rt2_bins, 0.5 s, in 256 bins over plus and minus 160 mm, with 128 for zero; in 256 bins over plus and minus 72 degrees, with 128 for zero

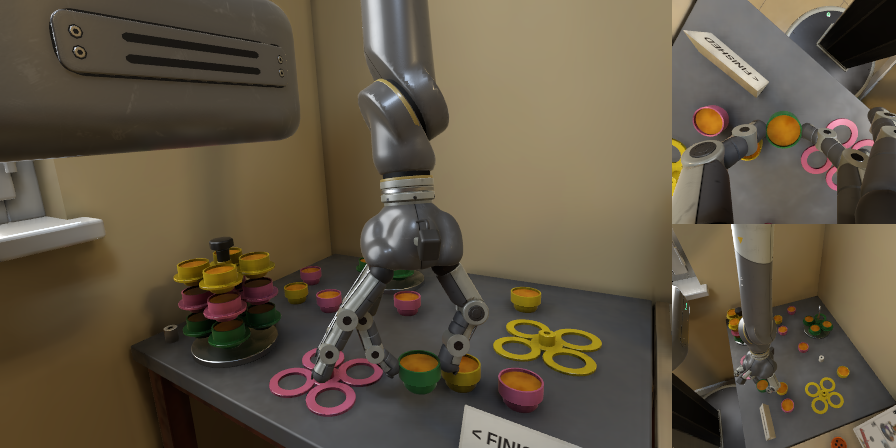R 316 -84 71, -14 -10 -99, -58 81 0, 42, tips 0 -34 176, 30 109 169, 0 31 178, -30 110 169. Camera -59 -277 324, 76 61 -22, 61 -79 -8

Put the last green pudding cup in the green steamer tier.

0 144 166 208 128 128 131 209 128 128 128 128 121 132 128 128 128 128 125 130
